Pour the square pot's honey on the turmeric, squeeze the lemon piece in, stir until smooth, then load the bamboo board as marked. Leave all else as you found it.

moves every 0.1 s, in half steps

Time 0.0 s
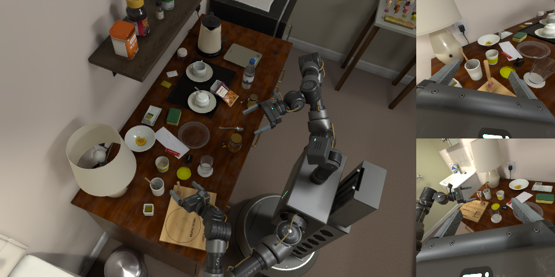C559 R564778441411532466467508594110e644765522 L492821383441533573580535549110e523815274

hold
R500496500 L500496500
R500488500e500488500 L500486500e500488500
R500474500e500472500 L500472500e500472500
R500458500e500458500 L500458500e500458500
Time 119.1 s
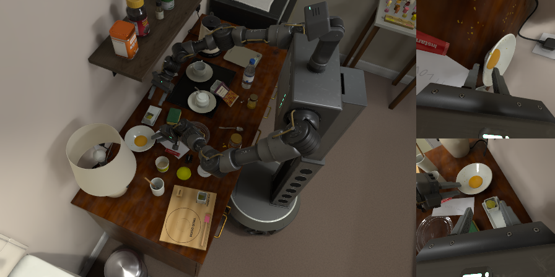C559 R451829507457568441419500558060e540755553 L452853463424564506436423505030e528787396

L472524504
L476520501
L483516501
L489508499
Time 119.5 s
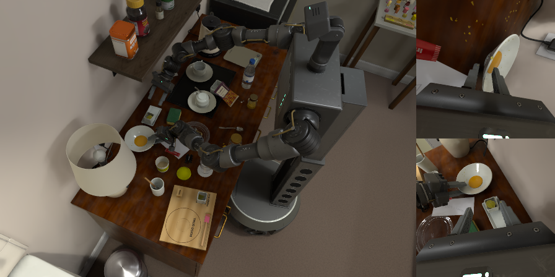C559 R451829507457568441419500558060e540755553 L448857463424564506436423505030e528787402

hold
hold
L501500502500500500470
hold
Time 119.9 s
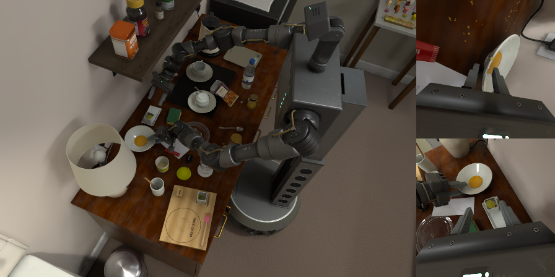C559 R451829507457568441419500558060e540755553 L447857463424564506436423505030e528786402

hold
hold
hold
hold
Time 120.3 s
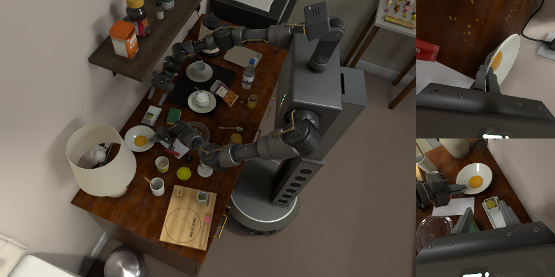C559 R451829507457568441419500558060e540755553 L447857463424564506436423505004e528786403

hold
hold
L502498499
L500492500
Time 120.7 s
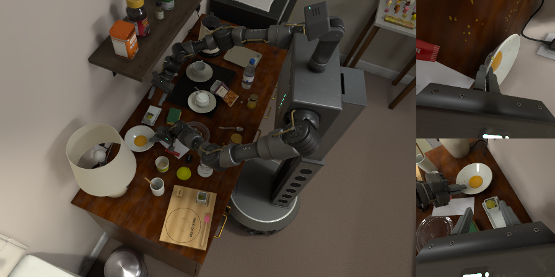C559 R451829507457568441419500558060e540755553 L448857463424564506436423505004e528786403

L500484500
L500468500
L502452499
L506434495
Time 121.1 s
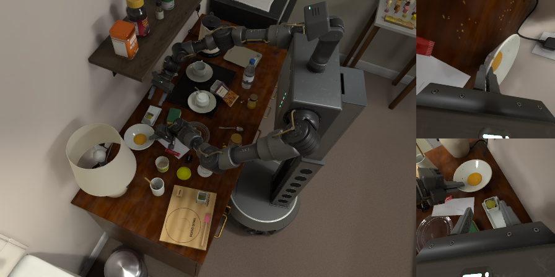C559 R451829507457568441419500558060e540755553 L448851463424565505435424505004e527786399

L517428489500502503500
L537436479501506502500
L558450468501510502500
L572466459501512502500
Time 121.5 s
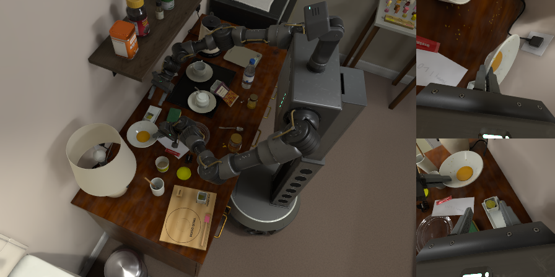C559 R451829507457568441419500558060e540755553 L455840459424565509436424507004e525785387

L578472457500512503500
L580478456498512501500
L577478453500512500500
L575482447500514500500e501472416
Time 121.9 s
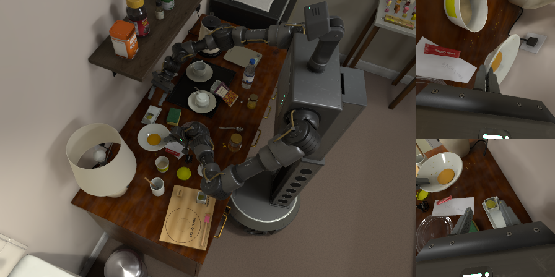C559 R451829507457568441419500558060e540755553 L470835450425565515437424512004e527784370

L572484442501512502500
L568486438501512502500
L563488434500512500500
L558490428500514500500
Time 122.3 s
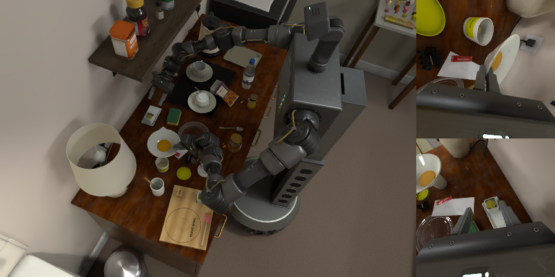C559 R451829507457568441419500558060e540755553 L483833439427565521438424518004e527776355

L554492426500514500500
L550492424500512503500
L549494422500512503500
L545496420500512503500
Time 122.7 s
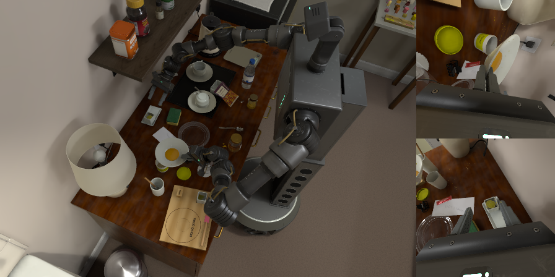C559 R451829507457568441419500558060e540755553 L492832424429564527440423523004e529768341

L542496417500512500500e541470425
L541498418500512500500e545466425
L538498418500512500500e551462425
L534500416501512502500e557458426
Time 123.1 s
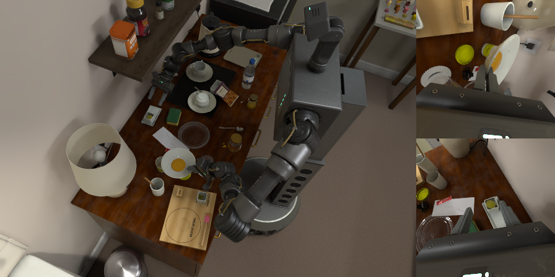C559 R451829507457568441419500558060e540755553 L500831409431565533442424528004e538761327

L531502413501512502500
L529504412501512502500
L526504412500512500500
L522506410500512500500
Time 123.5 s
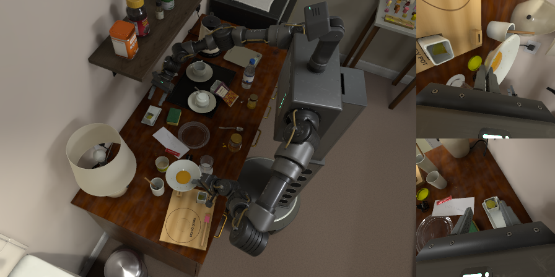C559 R451829507457568441419500558060e540755553 L505832392434565539444424533004e549752313

L517506411500512500500
L512510410500510503500
L508510408500512503500
L505514405500512503500
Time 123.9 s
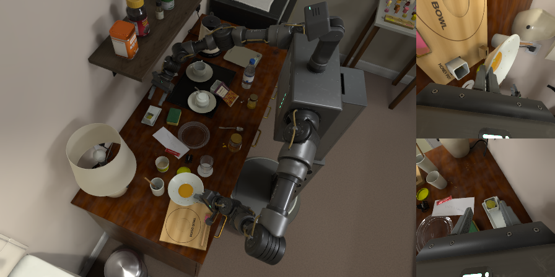C559 R451829507457568441419500558060e540755553 L508835375438564544447423537004e560743305

L501514403500512500500
L498516406500512500500
L492514408501512502500
L487516411501512502500
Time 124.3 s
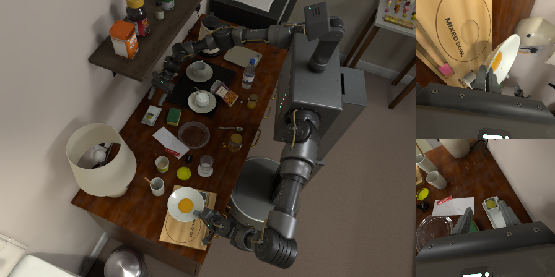C559 R451829507457568441419500558060e540755553 L507838357442564550451423541004e566737301

L485518415501510502500
L486516430498508501500
L490512445500506503500
L492506463
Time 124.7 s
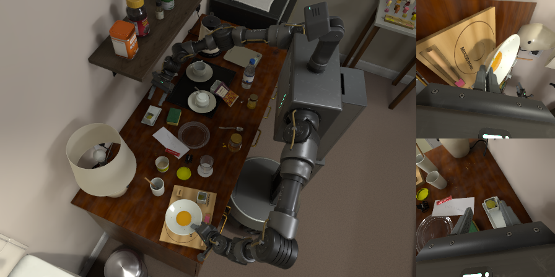C559 R451829507457568441419500558060e540755553 L504841344444564553453423544004e567737301

L495504476501502502500
L497500490
hold
L500496500501502502500
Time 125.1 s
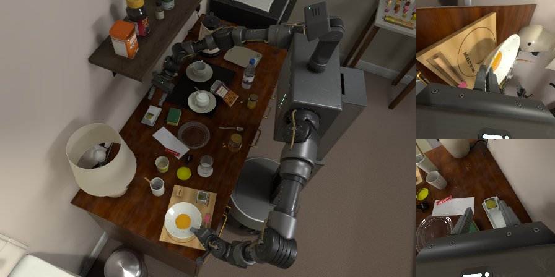C559 R451829507457568441419500558060e540755553 L504842342445564553454423545004e566738301

hold
hold
hold
L501508502
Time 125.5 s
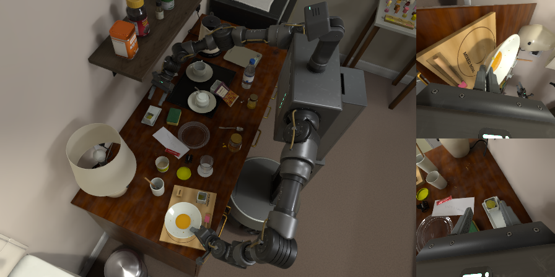C559 R451829507457568441419500558060e540755553 L504842341445564553454423545004e566738301

L501520502
L500536503
L500544503
L498542501
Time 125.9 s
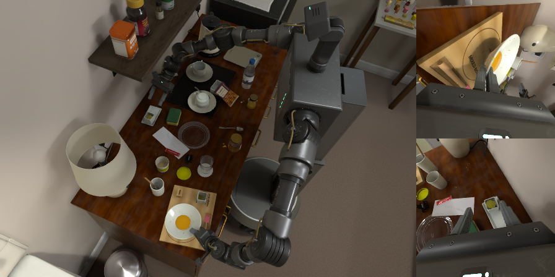C559 R451829507457568441419500558060e540755553 L504849342445564554454423545004e563743304

L500536500
L500526500
L501520502
L501510502
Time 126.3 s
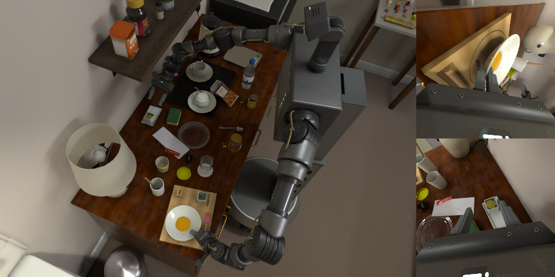C559 R451829507457568441419500558060e540755553 L503854342445564554454423545004e561748306

L500504503500500500526
hold
hold
hold
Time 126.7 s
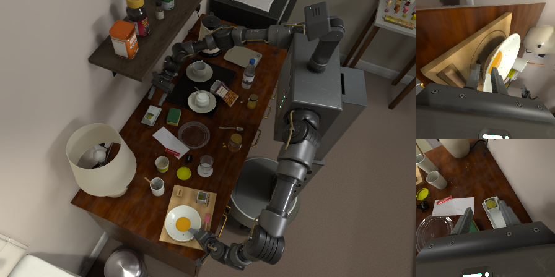C559 R451829507457568441419500558060e540755553 L503854342445564554454423545030e561749306

hold
L502500499
hold
L506494495
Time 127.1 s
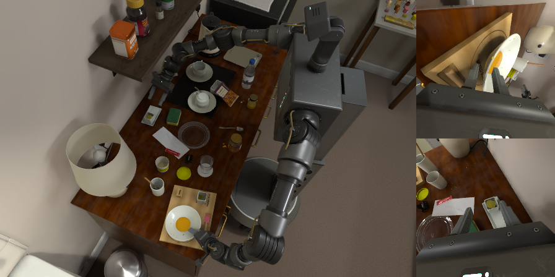C559 R451829507457568441419500558060e540755553 L504854342445564553454423545030e561749306

L510486490
L520472480
L529462472
L536456468
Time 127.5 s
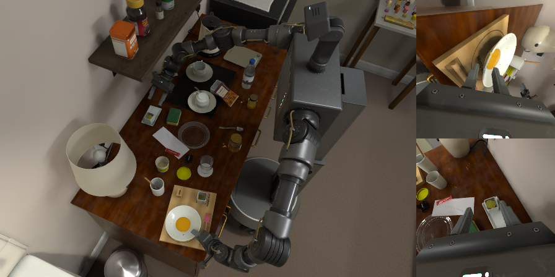C559 R451829507457568441419500558060e540755553 L508849338445564553454423545030e564744304

L536454465
L536454465
L533456467
L526466475
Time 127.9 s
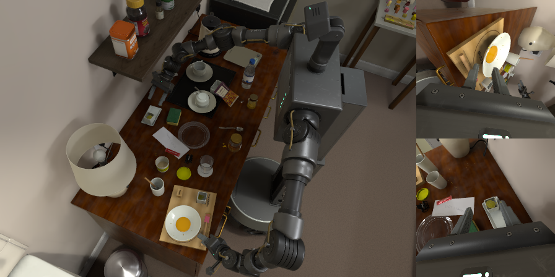C559 R451829507457568441419500558060e540755553 L514841332445564553454423545030e571736300

L518476484
L511488491
hold
hold
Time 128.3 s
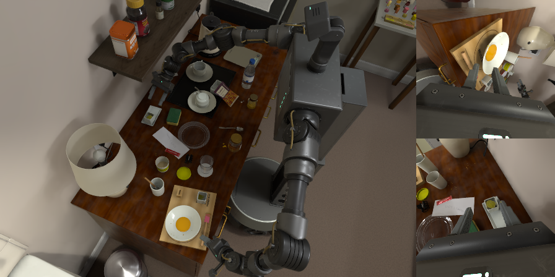C559 R451829507457568441419500558060e540755553 L516838330445564553454423545030e574733298

hold
hold
L500498500
hold
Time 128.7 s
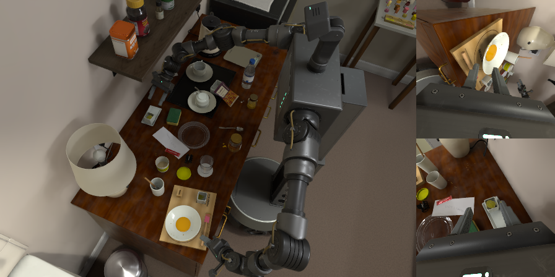C559 R451829507457568441419500558060e540755553 L516838330445564553454423545030e574733298

hold
hold
hold
hold
